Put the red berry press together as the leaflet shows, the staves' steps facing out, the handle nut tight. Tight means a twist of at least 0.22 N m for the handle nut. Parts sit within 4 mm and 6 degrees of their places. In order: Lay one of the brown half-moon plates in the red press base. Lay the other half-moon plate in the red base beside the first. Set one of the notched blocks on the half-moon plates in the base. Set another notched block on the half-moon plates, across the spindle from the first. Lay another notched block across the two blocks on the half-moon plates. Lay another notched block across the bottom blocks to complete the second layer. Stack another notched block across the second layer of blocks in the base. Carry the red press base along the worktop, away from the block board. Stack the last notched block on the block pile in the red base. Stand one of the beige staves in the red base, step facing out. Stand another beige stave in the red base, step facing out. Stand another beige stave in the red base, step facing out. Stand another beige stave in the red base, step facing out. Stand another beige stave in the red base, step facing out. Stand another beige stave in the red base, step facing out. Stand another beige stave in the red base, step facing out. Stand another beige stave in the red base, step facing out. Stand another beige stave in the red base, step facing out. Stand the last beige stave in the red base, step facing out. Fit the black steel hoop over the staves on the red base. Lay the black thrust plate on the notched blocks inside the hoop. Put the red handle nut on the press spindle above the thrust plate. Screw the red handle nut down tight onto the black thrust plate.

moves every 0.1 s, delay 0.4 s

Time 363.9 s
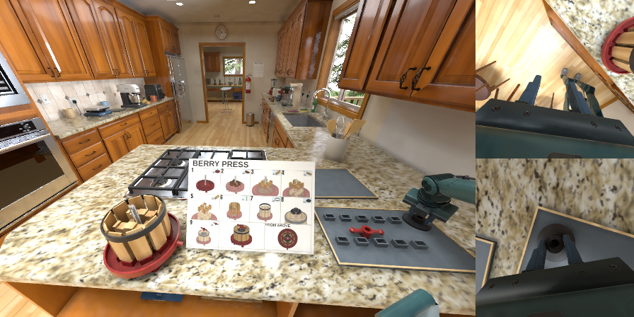C528 R671625352539590518545498411034e618547279 L367568273499600498590502544053e362540205

R455459489500491500500
R447462490500489499500
R442466491500487500500
R439472492500486500500
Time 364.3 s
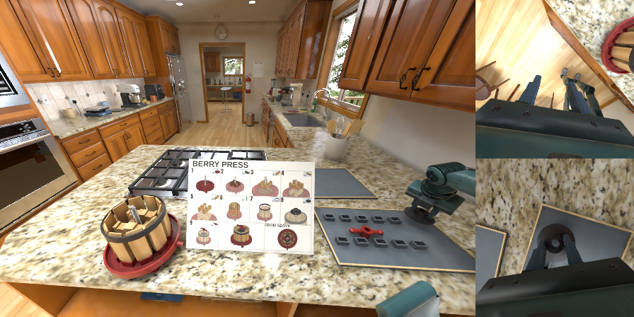C528 R664613349538591519546499411034e622549269 L367568273499600498590502544053e362541205

R437475493500485500500
R436478493500484501500e500502497
R435480493500483501500e500502500
R433481494500482500500e499500507
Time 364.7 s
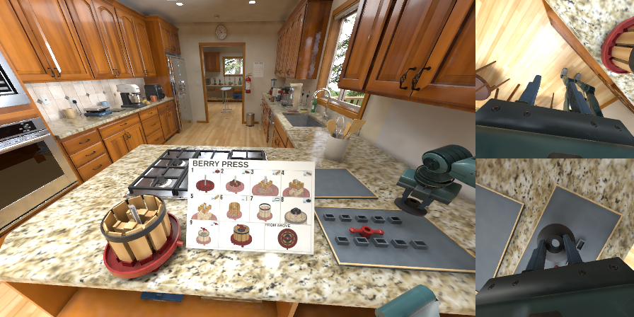C528 R639596345534590526562499422034e625551255 L367568273499600498590502544053e362541205

R433483494499481500500e498497514
R432484495499481501500e499495516
R432486495500480501500e497494520
R432487494500480500500
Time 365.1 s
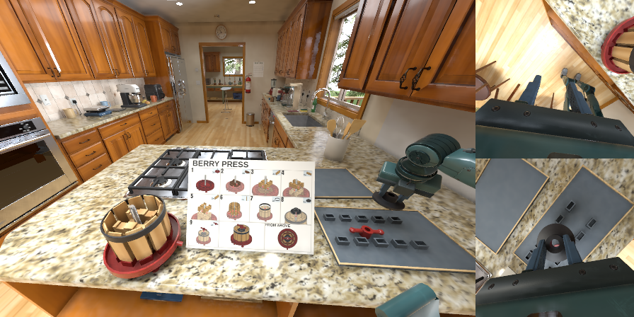C528 R615588343528590533577499436034e625552254 L367568273499600498590502544053e362541205

R431488494500480500500
R431490494499480500500
R432490495499479500500
R432490495500479501500
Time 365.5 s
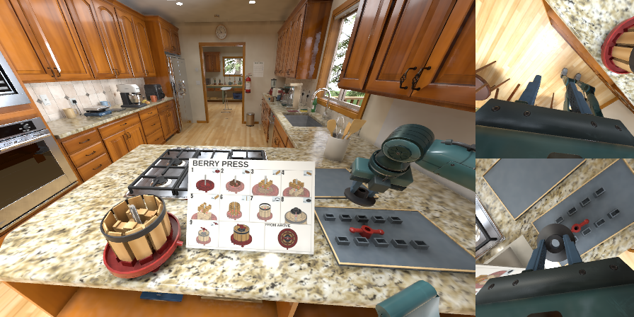C528 R584581341517590540593500463034e623549264 L367568273499600498590502544053e362541205

R431491494500479501500
R432492494500479500500e472479543
R433493494500480500500e467477542
R432493495500480500500e463477541
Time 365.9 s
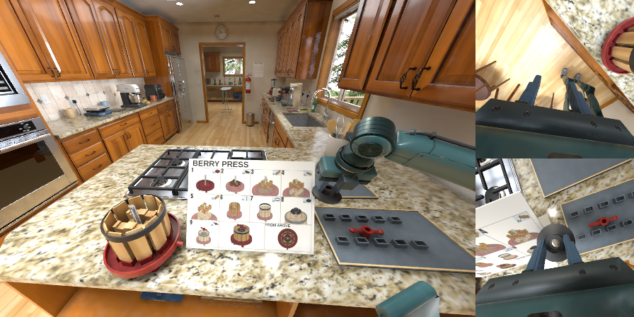C528 R559578339506591542599499488034e620544275 L367568273499600498590502544053e362541205

R432494495499480501500
R431495495499480501500
R432495495500481500500
R432496495500482500500e449486529
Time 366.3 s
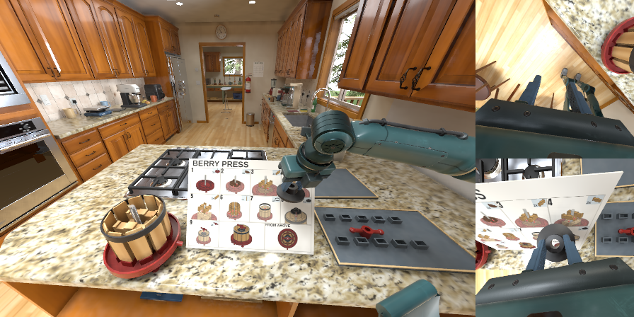C528 R527575337492591542598500521034e605533298 L367568273499600498590502544053e362541205

R432496494500482501500e447488524
R432497495500483501500e445493521
R432498495500484500500e443495517
R432499495500485500500e441497513
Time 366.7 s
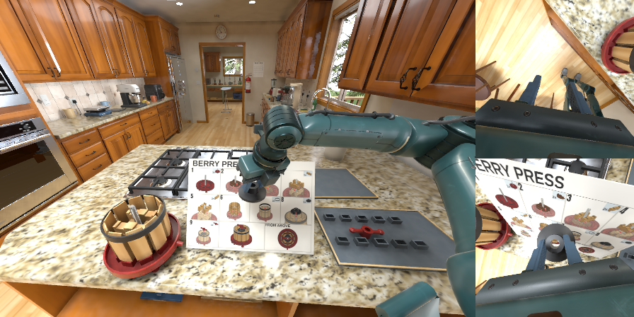C528 R501573335482591538590500544034e590529309 L367568273499600498590502544053e362541205

R432500495500485501500e442499508
R432500496500486501500e441501504
R433501496500488501500e441503499
R432503496500491501500e437504494
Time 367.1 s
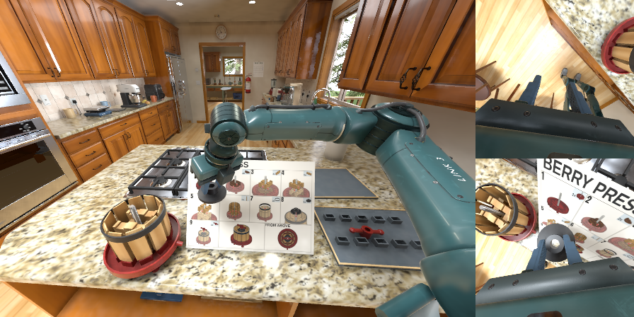C528 R473572333473591531577500564034e566525318 L367568273499600498590502544053e362541205

R435505496501494501500e439508490
R441507497501496501500e443507486
R449509498
R465510499
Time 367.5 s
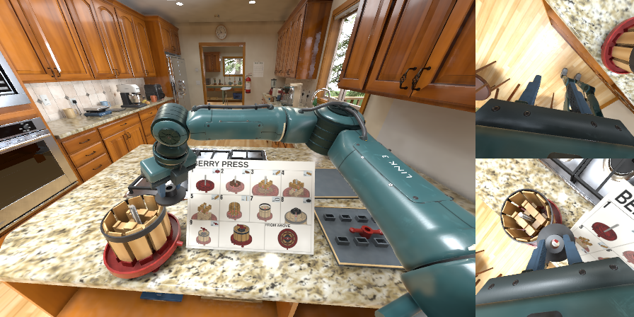C528 R444573331467591525563501577034e541525321 L367568273499600498590502544053e362541205

R480511500
R492507501
hold
hold
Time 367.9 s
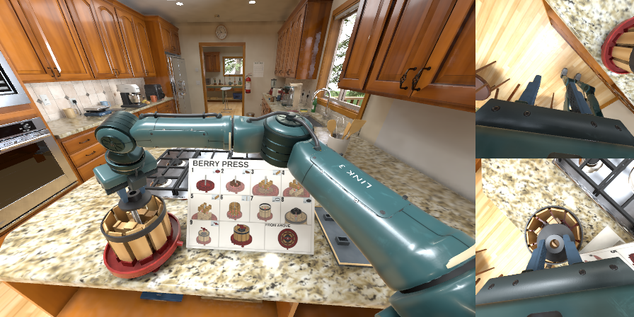C528 R421577329466591524560501580034e518528315 L367568273499600498590502544053e362541205

hold
R501504500500501500500
R501510501
R501513501
R501513500
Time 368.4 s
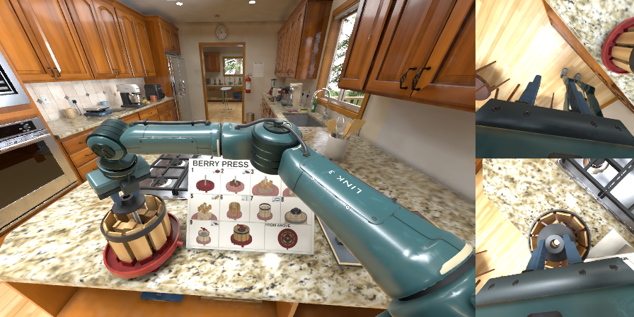C528 R418580329466591524560501580034e512531313 L367568273499600498590502544053e362541205

R501513499
R500514500
R500514500
R500513499
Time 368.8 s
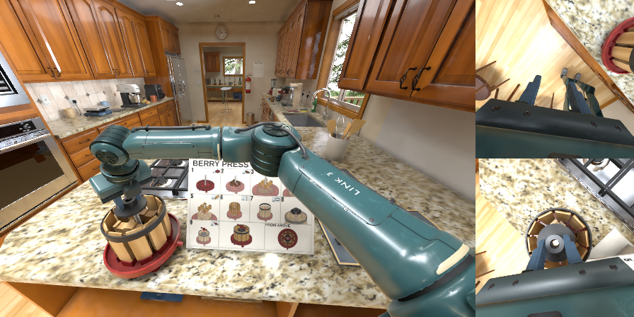C528 R418584330466591524560501580034e512533314 L367568273499600498590502544053e362541205

R500512499
R500511500e500502500
R500506500
hold
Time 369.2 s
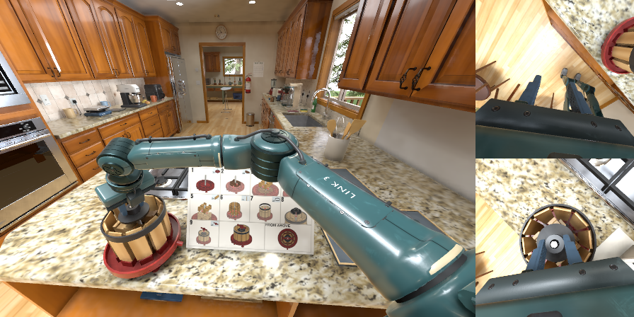C528 R418590330466591524560501580034e512536314 L367568273499600498590502544053e362541205

hold
R500502500500500500510
R500502500500500500508
hold
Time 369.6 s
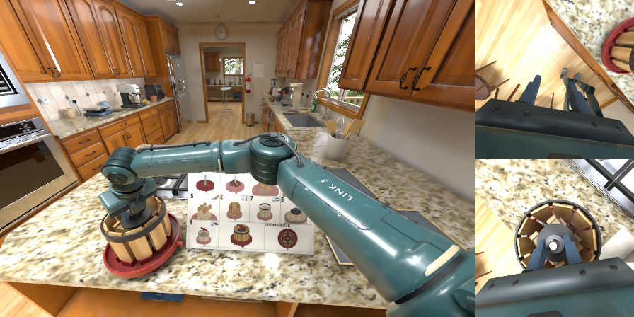C528 R418594330466591524560501580034e512538315 L367568273499600498590502544053e362541205

R500501500
R500499500
R501489500
R500479500
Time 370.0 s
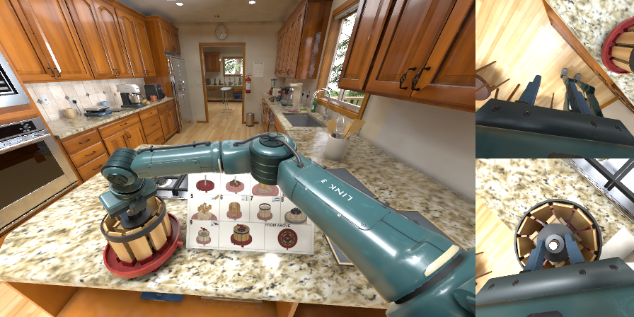C528 R418595330466591525560501580044e512538315 L367568273499600498590502544053e362541205

R500475499
R502477499
R512482500
R525488501499499499500
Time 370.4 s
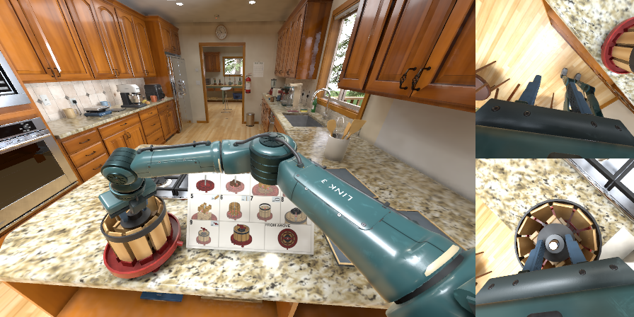C528 R418593330466591524560501580042e512537314 L367568273499600498590502544053e362541205

R542491502498497497500e539491514
R555493502497494496500e549491515
R562496501496492494500e555495513
R564497500496490493500e555497509
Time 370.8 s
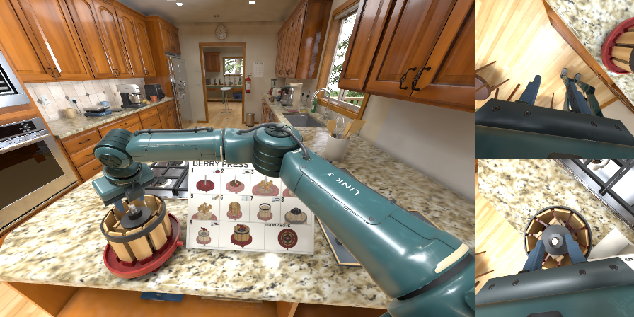C528 R420584329466591525560501580042e515533315 L367568273499600498590502544053e362541205

R566498501495489492500
R567499501495488492500
R566501501495488491500
R566501501496487490500e548500494
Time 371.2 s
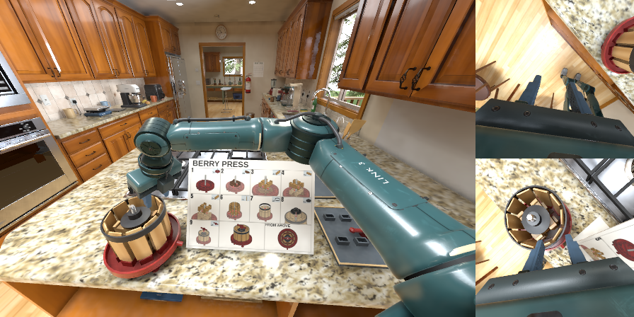C528 R441580330469593519554501584042e534530321 L367568273499600498590502544053e362541205

R567502501496487490500
R567502501497488490500
R567503501497488491500
R566503502498488491500
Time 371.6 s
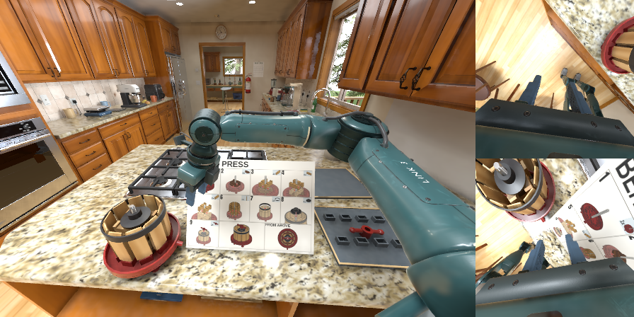C528 R469580331477597509539501592042e557530322 L367568273499600498590502544053e362541205

R566505502498490492500e544503478
R565506503498491493500
R559507503499494495500
R552508503500496496500
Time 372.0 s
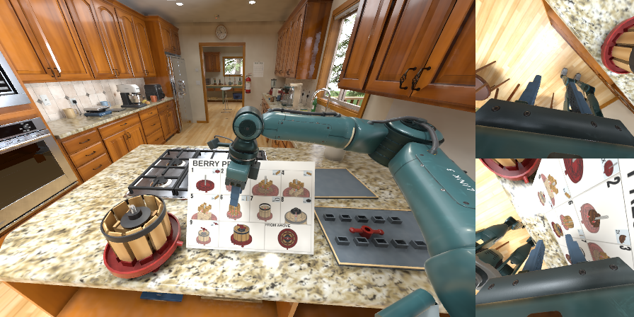C528 R501580332490599502520500598042e582533314 L367568273499600498590502544053e362541205

R537509502
R523509501
R510507500
hold
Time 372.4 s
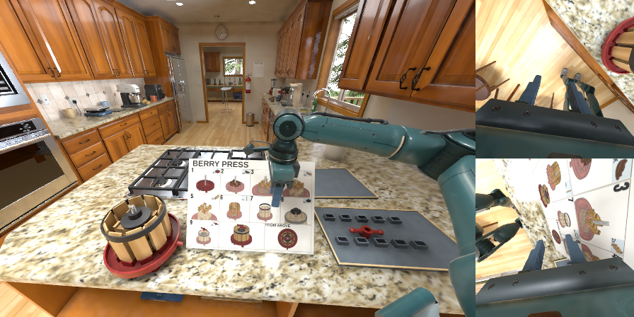C528 R524583333498600500510500600042e596535306 L367568273499600498590502544053e362541205

hold
hold
B500501500
B502505500
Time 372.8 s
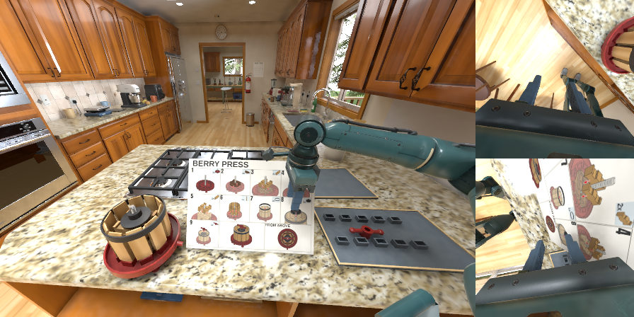C528 R536586333500600500508500600042e603538300 L367568273499600498590502544053e362541205

B505512499
B508519498
B510525498
B512529498
B514532498
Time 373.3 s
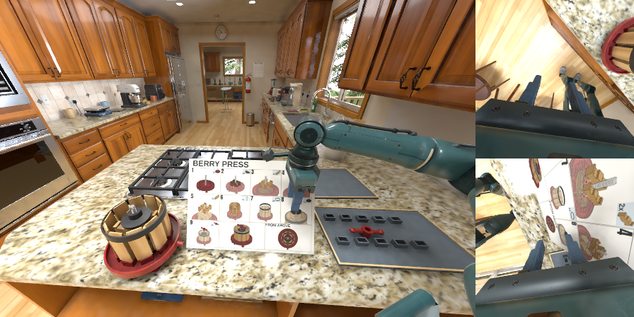C528 R536586333500600500508500600042e603538300 L367568273499600498590502544053e361541205

B515534498
B515536497
B515536497
B514534497
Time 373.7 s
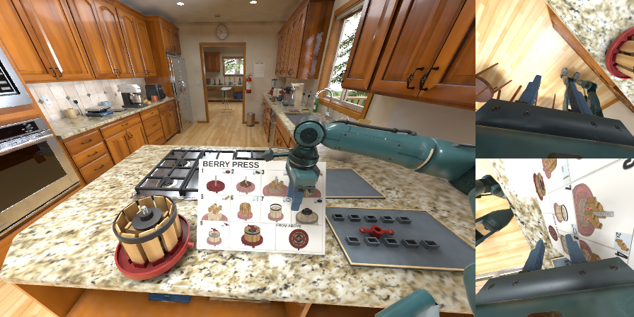C528 R536586333500600500508500600042e603538300 L367568273499600498590502544053e362541205

B513531498
R501500501 B511527498
B509522499
B507516499
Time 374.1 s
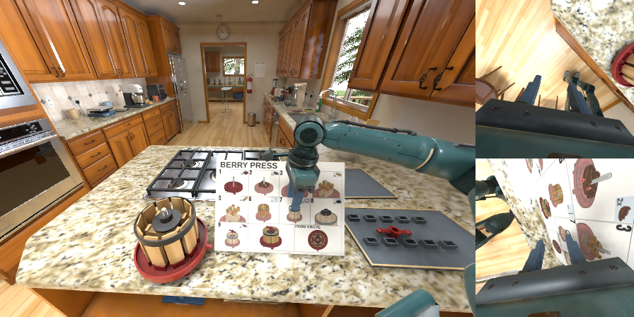C528 R536586333500600500508500600042e603538300 L367568273499600498590502544053e362541205

B504510499
hold
hold
hold
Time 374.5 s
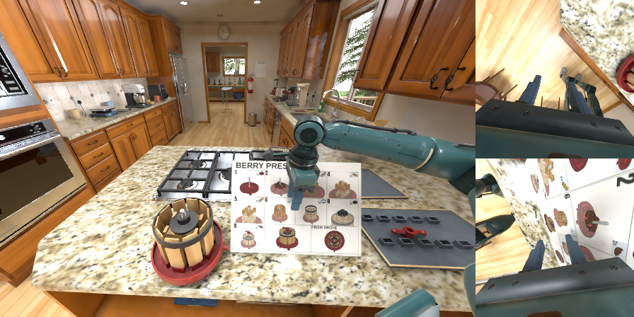C528 R536586333500600500508500600042e604538300 L367568273499600498590502544053e362541205

hold
hold
hold
hold
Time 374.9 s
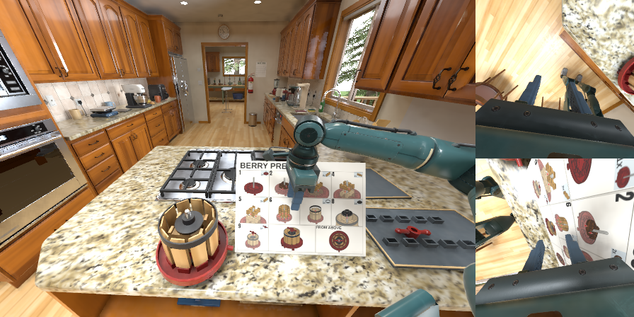C528 R536586333500600500508500600042e603538300 L367568273499600498590502544053e362541205

R507497499
R517494498
R532495497
R545499496
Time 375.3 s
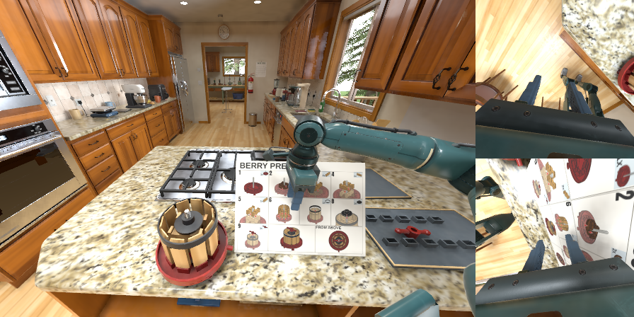C528 R536586333500600500508500600042e603538300 L367568273499600498590502544053e362541205

R554503495
R558507495
R560509496500500500500
R559510497
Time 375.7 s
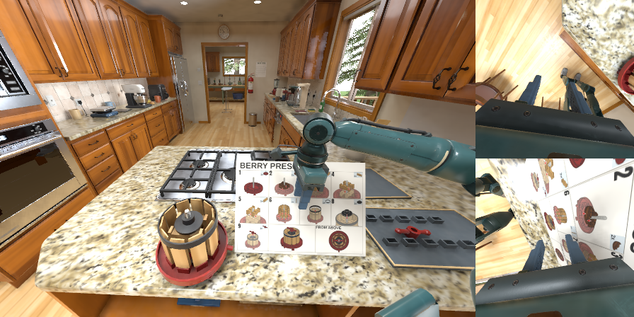C528 R546584332500600500508500600042e611540291 L367568273499600498590502544053e362541205

R560512498500500500500
R559513499
R560515499500500500500e507509469
R559515500500500500503e504509476
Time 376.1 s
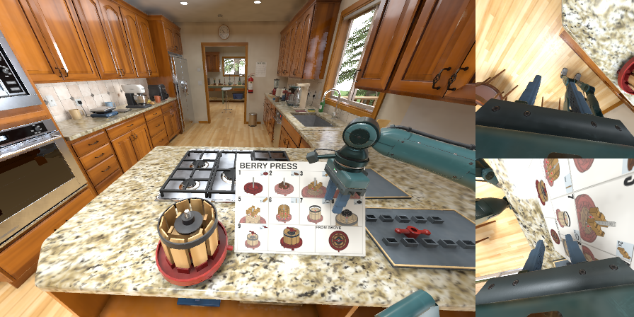C528 R571587330500600500508500600042e621545273 L367568273499600498590502544053e362541205

R559517501
R558518503
R557521504
R556522506
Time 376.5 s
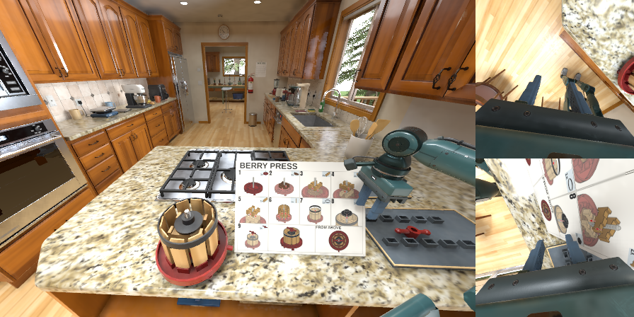C528 R593592330500600500508500600042e624548262 L367568273499600498590502544053e362541205

R556524508
R555526511
R549528515501500499500
R542529517
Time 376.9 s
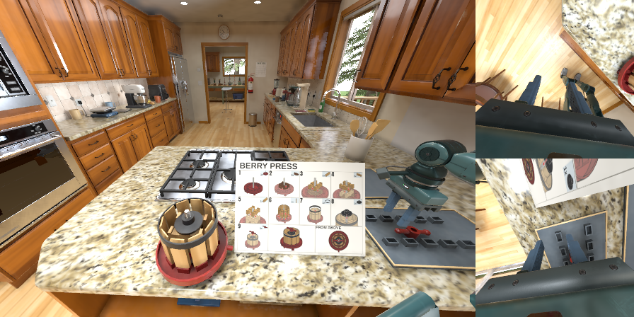C528 R618600330499600499508501600045e625549256 L367568273499600498590502544053e362541205

R530524516
R519518513
R509509508
hold
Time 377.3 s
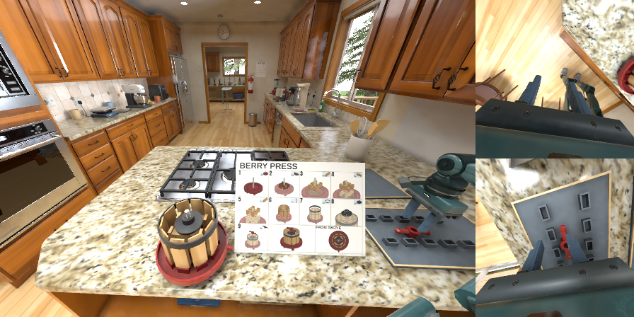C528 R641611334499600499508501600045e624548261 L367568273499600498590502544053e362541205

R499500501
R499500501
hold
hold
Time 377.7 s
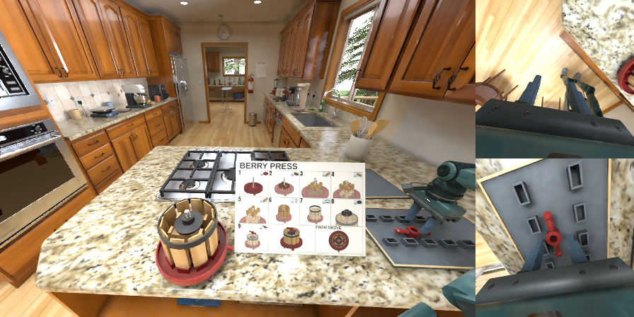C528 R650618338499600499508501600045e622547271 L367568273499600498590502544053e362541205

R500506498
R500513496500499499500
R501517496
R501516498
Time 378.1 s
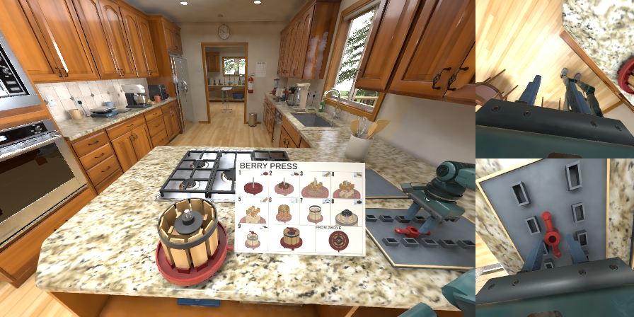C528 R650619339500600500508500600045e622547271 L367568273499600498590502544053e362541205

R500514499
R500511500500500500478
R500506500
hold
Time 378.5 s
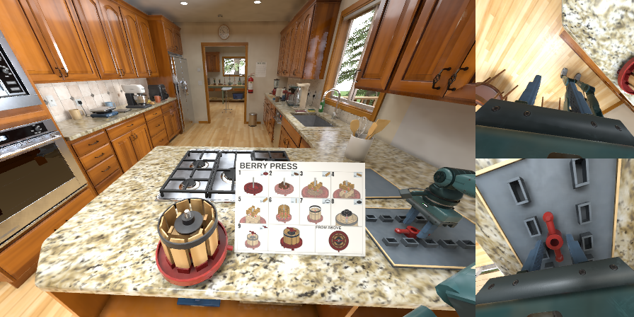C528 R650624338501600500507500600045e622548271 L367568273499600498590502544053e362541205

hold
hold
hold
R500499500
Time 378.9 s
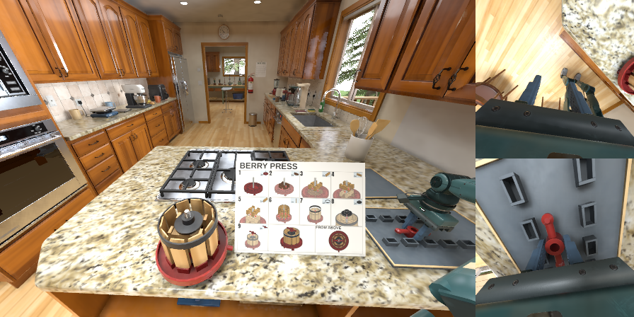C528 R651628337501600500507500600034e621548273 L367568273499600498590502544053e362541205

R500491500
R499483499
R492479496
R484478492500499500500e506502478
R469474490500498501500e506505470
R456471488500498501500
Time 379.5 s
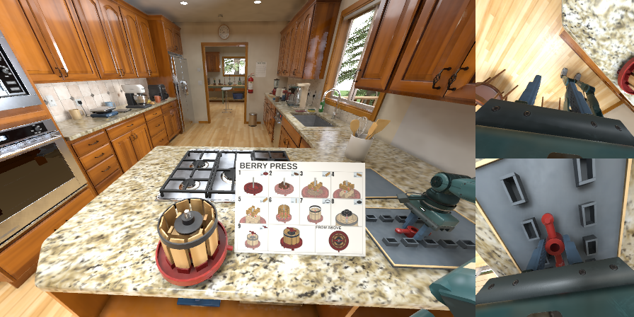C528 R651627337501600499507501600034e621548272 L367568273499600498590502544053e362541205

R445470488500497501500
R440473489499496500500
R438475491499495500500
R437477493499495501500
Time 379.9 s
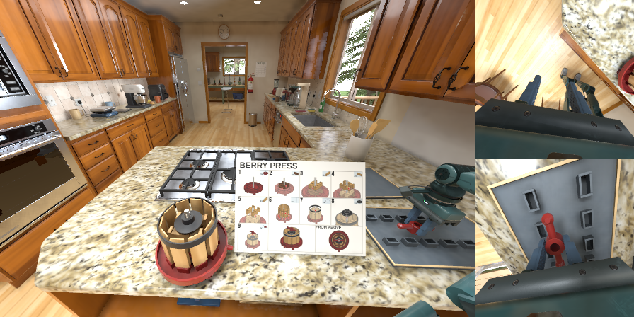C528 R641615334501600500505500600034e624549260 L367568273499600498590502544053e362541205

R437479493499495501500e499501506
R436481494499494501500e498501514
R435481495499494501500e497498520
R435482496499494501500
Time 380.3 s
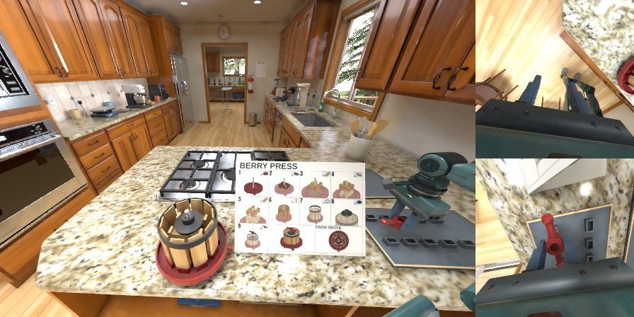C528 R620605330502600500500500600034e625549255 L367568273499600498590502544053e362541205

R435483496499494501500
R436484496499494501500
R435484496499493500500
R435485496499493500500
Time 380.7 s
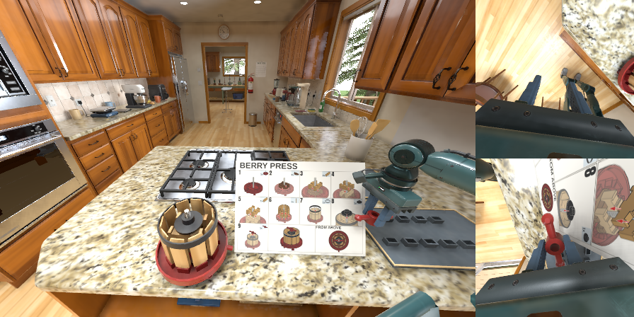C528 R593597328501600500493500600034e624549260 L367568273499600498590502544053e362541205

R435486497500494500500e474486548
R435487498500494501500e467483549
R435487498500493501500e462483548
R436488498499494501500e457483545
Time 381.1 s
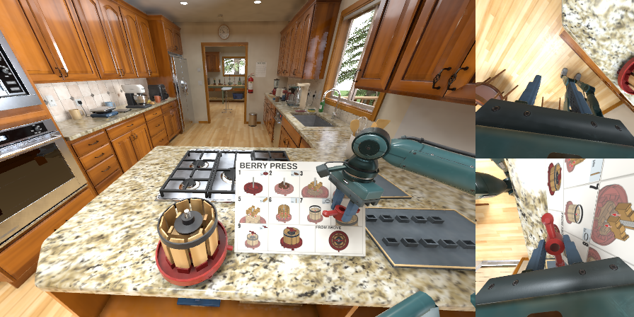C528 R566590327501600499484501599034e620545276 L367568273499600498590502544053e362541205

R435488498500494500500e451483543
R436489499500495500500e447484538
R435490499500495501500e443486533
R434490500500495501500e440487528
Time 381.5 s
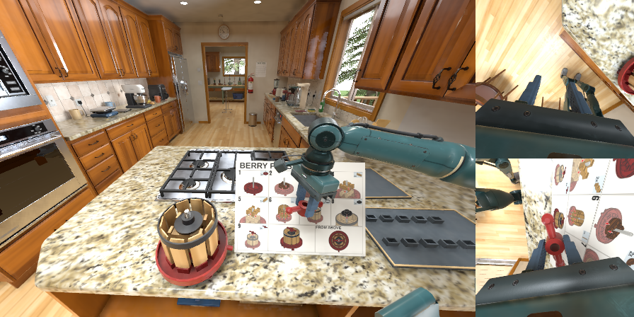C528 R538585326500600499474501597034e607538296 L367568273499600498590502544053e362541205

R435491500500495500500e438487522
R435493500500496500500
R435495500500496501500
R434497500501497501500
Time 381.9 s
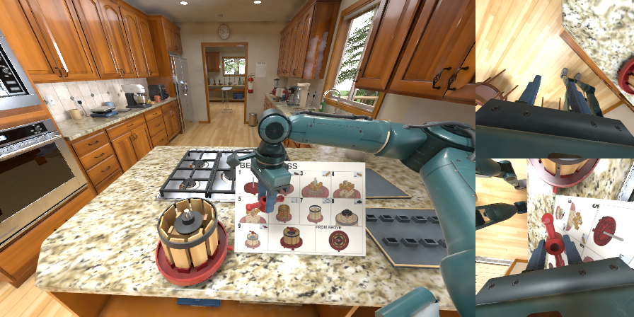C528 R510580325500600499467501594034e584531313 L367568273499600498590502544053e362541205

R442500501e444498501
R451504501e453499497
R466508501e468502497
R481510501
